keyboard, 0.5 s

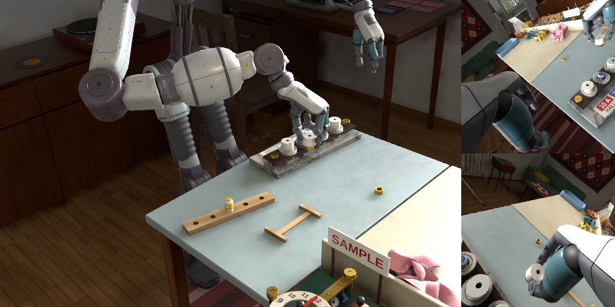R 178 765 1375, 0 100 0, 86 0 -50, 18, tips 21 30 153, 23 81 155, 9 55 79. L 398 691 1701, -1 100 0, -39 0 92, 32, tips 21 -21 153, 22 -94 154, 9 -54 92. Base. Camera 1673, -3 51 86, 100 6 0

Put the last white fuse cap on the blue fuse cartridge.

R> d34 r16 w106 e6 x15
